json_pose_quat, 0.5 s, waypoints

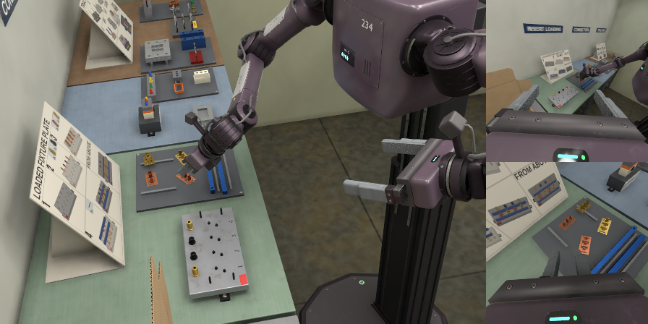R 494 -244 93, 40 -55 -73, -81 -59 -1, 28. L 354 368 459, 43 -86 -29, -89 -45 3, 110. Base. Camera 781 919 991, -29 -74 -60, -91 41 -7
{"right": {"position": [0.494, -0.244, 0.093], "rotation": [0.163, 0.830, -0.424, 0.326], "gripper": 0.028}, "left": {"position": [0.354, 0.368, 0.459], "rotation": [0.321, 0.689, -0.412, 0.502], "gripper": 0.110}, "base": [0.000, 0.000, 0.000]}

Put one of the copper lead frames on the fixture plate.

{"right": {"position": [0.474, -0.297, 0.060], "rotation": [0.213, 0.758, -0.541, 0.296]}, "left": {"position": [0.354, 0.368, 0.458], "rotation": [0.321, 0.689, -0.413, 0.502]}}
